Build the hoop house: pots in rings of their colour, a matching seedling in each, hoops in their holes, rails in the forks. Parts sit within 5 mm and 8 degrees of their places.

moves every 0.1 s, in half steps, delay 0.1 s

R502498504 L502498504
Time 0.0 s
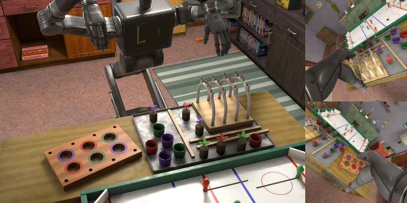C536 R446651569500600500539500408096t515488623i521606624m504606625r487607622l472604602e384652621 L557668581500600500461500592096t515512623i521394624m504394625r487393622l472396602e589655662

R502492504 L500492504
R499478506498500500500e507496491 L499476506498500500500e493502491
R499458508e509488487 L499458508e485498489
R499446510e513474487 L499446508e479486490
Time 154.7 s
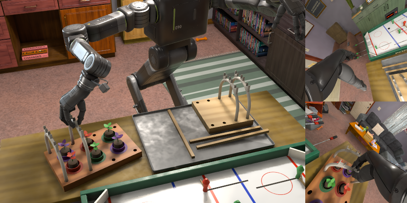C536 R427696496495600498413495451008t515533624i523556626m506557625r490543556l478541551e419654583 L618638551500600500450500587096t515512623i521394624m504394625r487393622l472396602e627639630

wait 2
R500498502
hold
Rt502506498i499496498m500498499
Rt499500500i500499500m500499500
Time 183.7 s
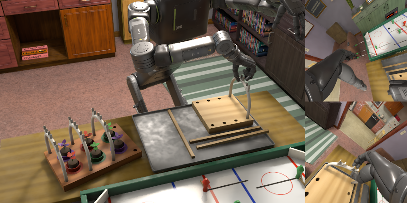C536 R589699569506600502596494527017t515530624i524562625m507564625r490540566l479539559e488664557 L618638551500600500450500587096t515512623i521394624m504394625r487393622l472396602e626639629

Rt500504500i500495500m500496500
Rt500504500i500495500m500496500
Rt500502500m500496500
Rt500499500i500500499m500496501
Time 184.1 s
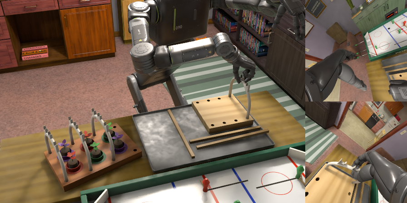C536 R589700569506600502596494527010t515533625i524558626m507559625r490540566l479539559e488665557 L618638551500600500450500587096t515512623i521394624m504394625r487393622l472396602e626639629

Rm500495500
Rt500506498i499496499m499499499r500500499
Rt501512497i499494499m499499498r500500497l500501498
Rt501516495i498492498m499497497l501500497
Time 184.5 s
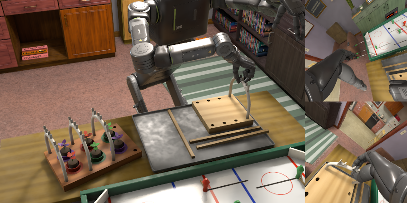C536 R589700569506600502596494527010t515532625i524557625m506557626r490540566l479539559e488665557 L618638551500600500450500587096t515512623i521394624m504394625r487393622l472396602e626639629

R498490502t501514496r500500497l501501497
R498474502r500500497l501501497
R496456502t501512496r500500497
R492444499r500500497l500500498
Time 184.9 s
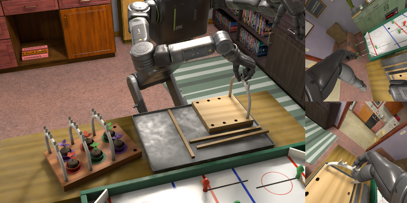C536 R589697569506600502596494527008t515534624i523557626m506558625r490540562l479540556e488664557 L618638551500600500450500587096t515512623i521394624m504394625r487393622l472396602e626639629

R473442491498498500500r500500497l500500498
R438452478500496500500e448476495
R409466468500494500500t502512497r500501497l500501498
R395480460500492500500
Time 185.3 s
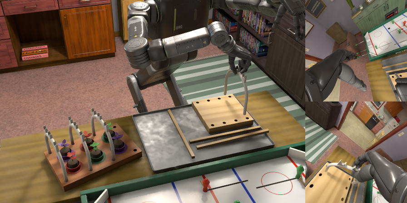C536 R581687566506600502596494529008t515535624i523557626m506558625r490540559l479540553e483659556 L619638551500600500450500587096t515512623i521394624m504394625r487393622l472396602e626639629

R393492460500492500500
R393498460500492500500r499501499l500501498
R393500460500492502500e412502520
R393500460500492502500e413496524
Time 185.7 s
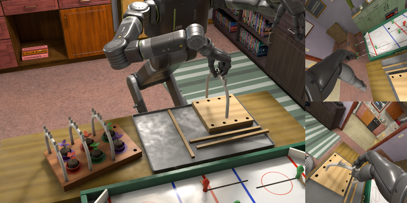C536 R559686557506600502594494534008t515534625i523557626m506558625r490541557l478542551e463660558 L618638551500600500450500587096t515512623i521394624m504394625r487393622l472396602e626639629

R393500460500492502500r500502499
R393502460502492502500
R393500460500492500500
R395498460500494500500
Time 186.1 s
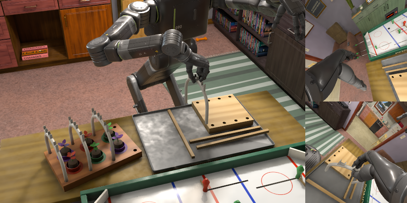C536 R536686549506600502592494539008t515534625i523557626m506558625r490543556l478542551e446660563 L618638551500600500450500587096t515512623i521394624m504394625r487393622l472396602e626639629

R395500460500494502500
R393500460500492502500
R393500460500492502500
R395498460500492502500e463490527
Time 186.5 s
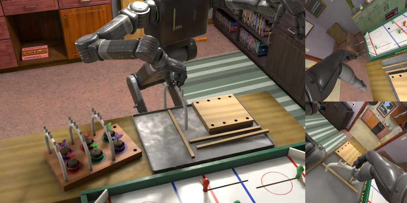C536 R514687540506600502590494544008t515534625i523557626m506558625r490543556l478542550e434660570 L618638551500600500450500587096t515512623i521394624m504394625r487393622l472396602e626639629

R395500460500492502500e468488525
R395500462500492502500
R395500462500494500500
R393500460500494500500
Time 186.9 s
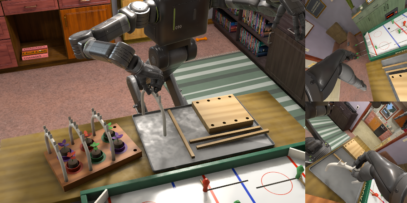C536 R492687532506600503587494549008t515534625i523557626m506558625r490543556l478542550e427658575 L618638551500600500450500587096t515512623i521394624m504394625r487393622l472396602e626639630

R397506461500492502500
R401514463500492502500
R422522473500494502500
R449528483
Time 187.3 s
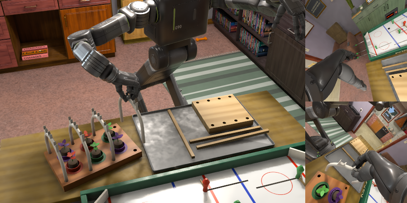C536 R471690523506600503585493553008t515534625i523557626m506558625r490543556l478542550e426658576 L618638551500600500450500587096t515512623i521394624m504394625r487393622l472396602e626639630

R475524492
hold
hold
Rt502511496i499491497
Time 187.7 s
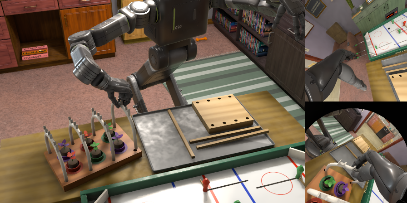C536 R466694521505600503584494553008t515535625i523557626m506558625r490543556l478542550e426659576 L618638551500600500450500587096t515512623i521394624m504394625r487393622l472396602e627639630

hold
hold
hold
hold
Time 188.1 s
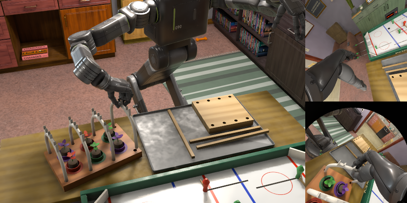C536 R466694521505600503584494553008t514534624i524556625m506558625r490543556l478542550e426659576 L618638551500600501450500587096t515512623i521394624m504394625r487393622l472396602e627639630

R504496504
hold
hold
hold
R500500502500504502500
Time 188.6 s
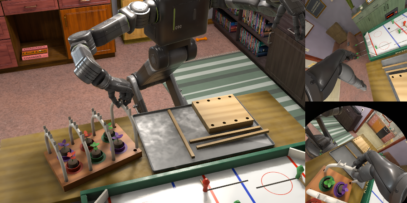C536 R466694522505600503584494553008t514534624i524556625m506558625r490543556l478542550e426659576 L618638551500600500450500587096t515512623i521394624m504394625r487393622l472396602e627639630

R500500502502508502500
R500500504504512502500
R502500504504512502500
hold
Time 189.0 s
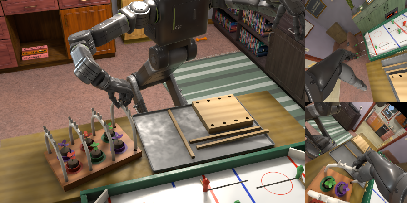C536 R466694522504600504587494549008t514534624i524556625m506558625r490543556l478542550e426659577 L618638551500600500450500587096t515512623i521394624m504394625r487393622l472396602e627639630

hold
R500496502
hold
hold
R502500502
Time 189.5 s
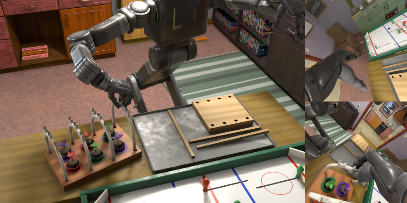C536 R466694522503600505588494546008t514534624i524556625m506558625r490543556l478542550e425659577 L618638551500600500450500587096t515512623i521394624m504394625r487393622l472396602e627639630

R502504502
R500508502
R500508504
hold
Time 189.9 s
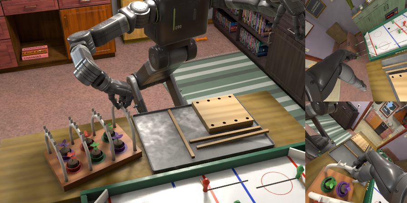C536 R466696521503600505588494547008t514534624i524556625m506558625r490543556l478542550e426659577 L618638551500600500450500587096t515512623i521394624m504394625r487393622l472396602e627639630

hold
Rt503512497i498492497m500497499
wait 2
Rt502506498i499496498m500498499
Rt500500499i501500500m500499500
Rt500499500i500501500m500501500
R502496502t500499500i500502500m500502500
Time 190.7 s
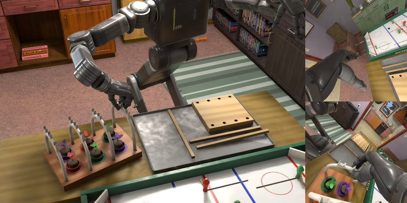C536 R466696521503600505588494547010t514532624i525556625m506558625r490543556l478542550e425659577 L618638551500600500450500587096t515512623i521394624m504394625r487393622l472396602e627639630

R502492502t500498500i500502500m500503500
R502490502t500498500i500503500m500503500
Rt500498500i500504500r500499501l500500501
Rt501499500i500505500m500502500r500498504l500498504
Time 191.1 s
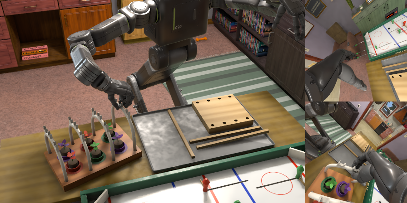C536 R466696521503600505588494547015t514530624i524559625m506561625r490543556l478542550e425659577 L618638551500600500450500587096t515512623i521394624m504394625r487393622l472396602e627639630

R500496504t501504500i499497500m500498500r500497510l501497509
Rt501506500m500496500
hold
R502498502t500505500i500494500m500495500
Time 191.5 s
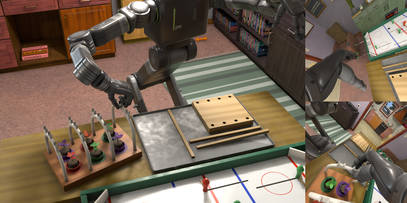C536 R466695521503600505588494547010t515534624i524558626m506560625r490540565l479539559e425659577 L618638551500600500450500587096t515512623i521394624m504394625r487393622l472396602e627639630

Rt500500499i500495500m500495500
Rt500502500i500499500m500499500
Rt501510497i499498498m500498498r500500499l500500499
Rt502519494i499495497m500496497r500500497l500500497
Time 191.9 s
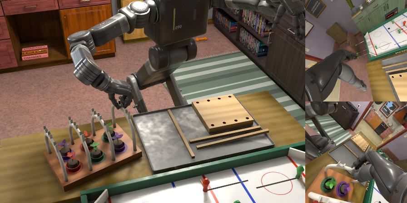C536 R466695521503600505588494547008t515533625i524555626m506557626r490540566l479539559e426659577 L618638551500600500450500587096t515512623i521394624m504394625r487393622l472396602e627639630

Rt501515495i499495498l501500497
Ri499493498m499494498r500500497
Rt501511496m499494497r500500497l501501497
hold
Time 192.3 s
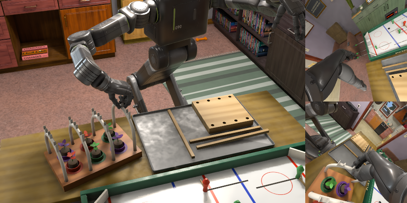C536 R466695521503600505588494547005t515537624i524556626m506558625r490540563l479539557e426659577 L618638551500600500450500587096t515512623i521394624m504394625r487393622l472396602e626639630

Rr500501497
R500504504
R500510504t501512496m500495498l500501499
R502516502500502500500
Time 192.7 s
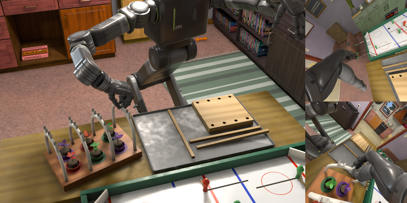C536 R466696521504600505588494546005t515536624i524555625m506557625r490541560l479540554e425659577 L618638551500600500450500587096t515512623i521394624m504394625r487393622l472396602e626639630

R500520502t502512496r500501499
R500522502
R500522502
R500516502
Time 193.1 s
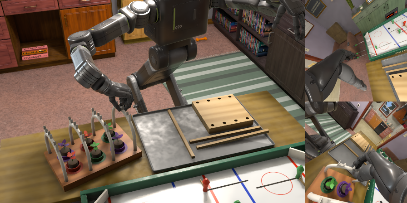C536 R466699521504600505589494546005t515537624i524555625m506557625r490541559l479541553e425660577 L618638551500600500450500587096t515512623i521394624m504394625r487393622l472396602e626639630

hold
hold
R500500504t501509497i499495498m500496498
R500498504t500503499i500498499m500499499
Rt500499500i500501500m500501500
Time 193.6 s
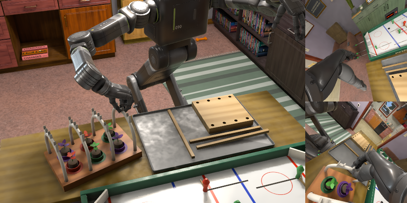C536 R466700521504600505589494546005t515536624i524555625m507557625r490541559l479541553e425660577 L618638551500600500450500587096t515512623i521394624m504394625r487393622l472396602e626639629

Rt500499500i500502500m500501500
Rt500498500i500502500m500502500
R502494504t500498500i500503500m500503500
R502480502t500494500i500507500m500506500r500500501l500500501e502490496
R504460502t500493500i500507500r500498503
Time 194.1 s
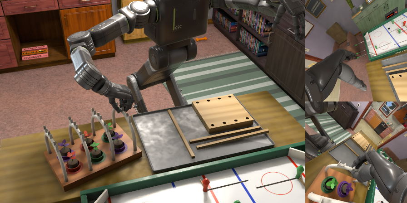C536 R466700522504600506589494546011t515534624i524559625m507560625r490541559l479541553e425660577 L618638551500600500450500587096t515512623i521394624m504394625r487393622l472396602e626639630

R514436505500502500500t500496500l500499502
R531426511i499503500r500498503
R560460520498506502500t500499500i499502500m500502500r500500502l500500502
R584510526498510502500r500500502l500500502
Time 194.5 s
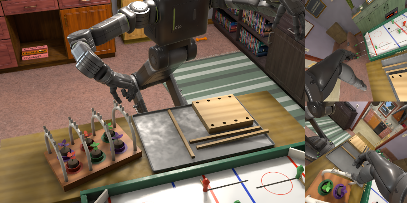C536 R470688522504600505589494545021t515528624i524565625m507565625r490539562l478540555e426657576 L618638551500600500450500587096t515512623i521394624m504394625r487393622l472396602e627639630

R594544527498510502500i500501500r500500502
R592556524498510500500r500500502l500500502
R592562526496510500500
R590562526496510502500r500501501e513514489
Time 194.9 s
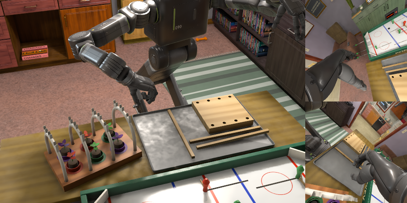C536 R489697527502600503592497538024t515528624i524566625m507566625r490539565l478540558e426660576 L618638551500600501450500587096t515512623i521394624m504394625r487393622l472396602e626639630

R590560526498510502500r500501501l501499502e519516486
R590560524498510502500e526520482
R590562526498508500500l500499501e530524481
R586564524496508500500
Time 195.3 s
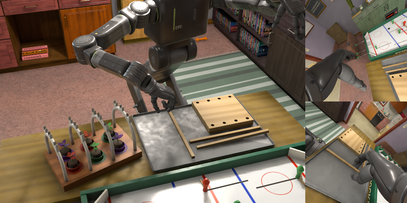C536 R508710532500600502595499532024t515527624i524566625m507566625r490540566l479539560e430663574 L618638551500600500450500587096t515512623i521394624m504394625r487393622l472396602e626639630

R576570523496508500500
R561572518498506500500
R537564513500504500500
R518546506498502500500
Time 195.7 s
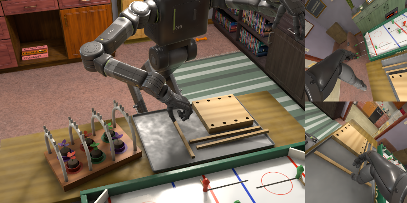C536 R522725535500600501596500527024t515527624i524566625m507566625r490540566l478539560e437669570 L618638551500600500450500587096t515512623i521394624m504394625r487393622l472396602e626639629

R506524503
hold
hold
hold
R500508502
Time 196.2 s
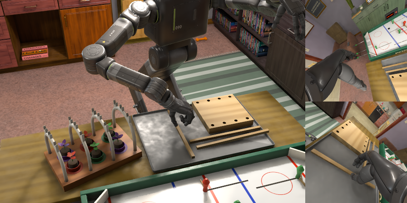C536 R523730535500600500596500527024t515527624i524566625m507566625r490540566l478539560e438672570 L618638551500600500450500587096t515512623i521394624m504394625r487393622l472396602e626639629

R500520502
R500532502
R498536500t500502500i500497500m500498500
R500534502t500504500i500495500m500496500
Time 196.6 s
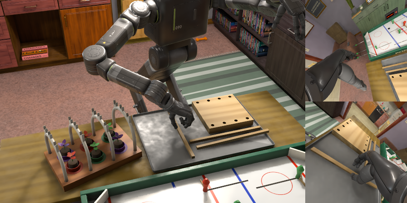C536 R523733535500600500596500527024t515527624i524566625m507566625r490540566l478539560e439674570 L618638551500600500450500587096t515512623i521394624m504394625r487393622l472396602e626639629

R500526502i500495500
R502514502t500504500i500495500m500496500
Rt500503500i500495500m500496500
Rt500503500m500496500
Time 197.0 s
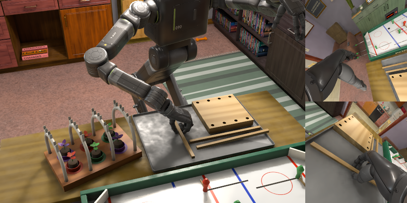C536 R523740535500600500596500527015t515531624i524561625m507562625r490540566l478539560e440676570 L618638551500600501450500587096t515512623i521394624m504394625r487393622l472396602e626639629

Ri500499500m500499500
Rt501503499i500498499
Rt501508498i499496499m499498499r500500497l501500498
Rt501510497i499494498m499496498
